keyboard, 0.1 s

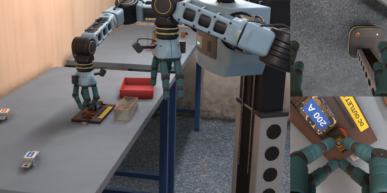R -215 562 1681, 0 100 0, 67 0 -74, 8, tips 19 -12 130, 19 12 131, -19 6 128, -19 -6 128. L 57 360 1232, 0 100 0, -24 0 97, 112, tips 19 66 131, 19 -66 131, -19 -66 131, -19 66 131. Base. Camera 1466, 0 30 95, 100 0 0

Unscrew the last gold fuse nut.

R> d4 s2 q13 x8
